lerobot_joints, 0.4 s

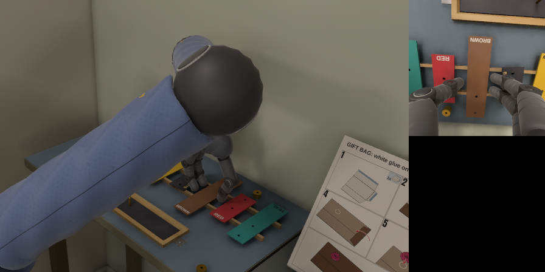R joints 136 27 -120 112 -69 34 66, 680 -100 33, 0 -1 -100, -27 96 -1, 55, tips 0 -39 177, 15 38 178, -15 38 178. Torso joints 385. Base. Camera 90 -1007 775, 46 74 -48, 86 -51 4
{"j1.pos": 135.8, "j2.pos": 26.8, "j3.pos": -120.1, "j4.pos": 112.4, "j5.pos": -68.5, "j6.pos": 33.9, "j7.pos": 65.7, "grip.pos": 36, "thumb_x.pos": 0.0, "thumb_y.pos": -39.4, "thumb_z.pos": 176.6, "index_x.pos": 15.2, "index_y.pos": 37.9, "index_z.pos": 178.1, "middle_x.pos": -15.2, "middle_y.pos": 37.9, "middle_z.pos": 178.1, "t1.pos": 385.1, "forward.pos": 0.0, "left.pos": 0.0, "turn_left.pos": 0.0}

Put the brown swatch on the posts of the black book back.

{"j1.pos": 135.7, "j2.pos": 26.7, "j3.pos": -120.8, "j4.pos": 112.9, "j5.pos": -67.6, "j6.pos": 33.3, "j7.pos": 66.3, "grip.pos": 36, "thumb_x.pos": 0.0, "thumb_y.pos": -39.3, "thumb_z.pos": 176.9, "index_x.pos": 15.2, "index_y.pos": 38.3, "index_z.pos": 178.2, "middle_x.pos": -15.2, "middle_y.pos": 38.3, "middle_z.pos": 178.2, "t1.pos": 385.9, "forward.pos": 0.0, "left.pos": 0.0, "turn_left.pos": 0.0}
